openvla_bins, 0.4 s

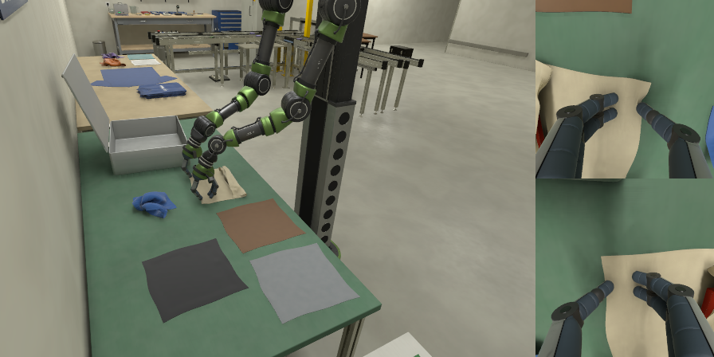R -345 -25 1569, 0 85 53, 89 -24 39, 25, tips 0 -24 147, 12 19 147, -12 19 147. L -264 71 1414, 0 85 52, -89 24 -40, 25, tips 0 25 146, 12 -17 147, -12 -17 147. Base. Camera 817, 4 -86 -51

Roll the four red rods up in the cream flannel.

129 126 128 127 127 129 94 128 129 127 128 131 128 128 131 128 129 125 128 127 127 130 93 128 126 128 128 124 128 128 124 128 128 128 128
